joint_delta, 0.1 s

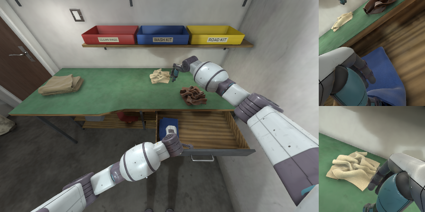R joints 84 27 -62 63 53 -48 37, 985 -120 925, 7 27 -96, 100 3 8, 32, tips 21 32 153, 30 84 155, 6 85 154. L joints 38 19 -62 116 -13 -90 63, 508 -81 749, 7 1 -100, -100 0 -7, 35, tips 22 -31 153, 30 -86 154, 6 -85 154. Torso joints 499. Base. Head 0 49. Camera 182 0 1464, 66 0 -75, 0 -100 0

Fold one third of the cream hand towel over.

R500500500500500500500499t500500500i500500500 L502499502498502502499498t500500500i500502500m500501500
